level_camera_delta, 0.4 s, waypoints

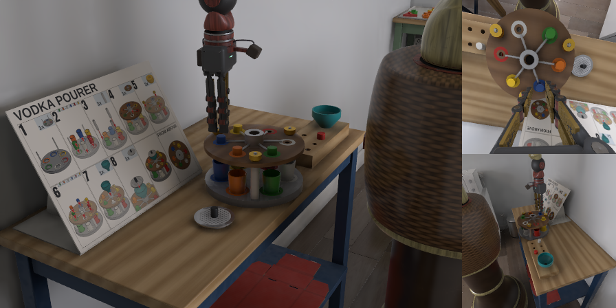R -24 468 1228, 2 100 0, -31 1 -95, 30. Camera 1448, 0 41 91, 100 1 0

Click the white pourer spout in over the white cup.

R554468543500500500500
